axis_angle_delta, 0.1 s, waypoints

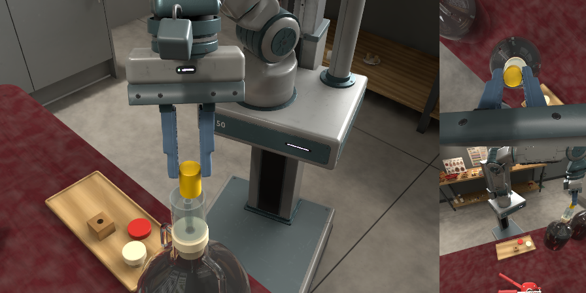R 639 124 427, 29 15 -95, 51 -86 1, 23. Camera 942 305 754, -68 -33 -65, -43 90 0

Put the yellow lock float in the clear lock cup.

position: 0.1 -0.3 -1.5; rotation: 0.68 -0.65 -0.33 0.1; gripper: 2.0
